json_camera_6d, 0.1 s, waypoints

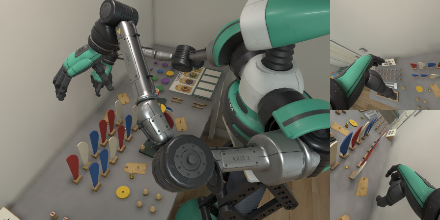R -291 -91 1297, -13 68 72, -47 60 -65, 43, tips 15 6 122, 15 84 119, 6 43 74, -10 40 66, -22 39 60. L -201 -55 699, 0 74 68, 99 -8 10, 96, tips 15 12 123, 21 -106 124, 4 -106 125, -13 -107 122, -28 -104 102. Base. Camera 975, 0 -74 -68
{"right": {"position": [-0.291, -0.091, 1.297], "rotation": [0.872, 0.423, -0.248, -0.474, 0.596, -0.648], "gripper": 0.043, "thumb": [0.015, 0.006, 0.122], "index": [0.015, 0.084, 0.119], "middle": [0.006, 0.043, 0.074], "ring": [-0.010, 0.040, 0.066], "little": [-0.022, 0.039, 0.060]}, "left": {"position": [-0.201, -0.055, 0.699], "rotation": [-0.126, -0.670, 0.732, 0.992, -0.083, 0.095], "gripper": 0.096, "thumb": [0.015, 0.012, 0.123], "index": [0.021, -0.106, 0.124], "middle": [0.004, -0.106, 0.125], "ring": [-0.013, -0.107, 0.122], "little": [-0.028, -0.104, 0.102]}, "base": [0.000, 0.000, 0.000]}

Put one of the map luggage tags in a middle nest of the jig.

{"right": {"position": [-0.291, -0.067, 1.318], "rotation": [0.845, 0.479, -0.236, -0.507, 0.578, -0.640], "gripper": 0.034, "thumb": [0.016, 0.013, 0.110], "index": [0.016, 0.077, 0.108], "middle": [0.006, 0.043, 0.074], "ring": [-0.010, 0.040, 0.066], "little": [-0.021, 0.038, 0.060]}, "left": {"position": [-0.201, -0.055, 0.700], "rotation": [-0.126, -0.670, 0.731, 0.992, -0.082, 0.096], "gripper": 0.096, "thumb": [0.015, 0.012, 0.123], "index": [0.021, -0.106, 0.124], "middle": [0.004, -0.106, 0.125], "ring": [-0.013, -0.107, 0.122], "little": [-0.028, -0.104, 0.102]}, "base": [0.000, 0.000, 0.000]}
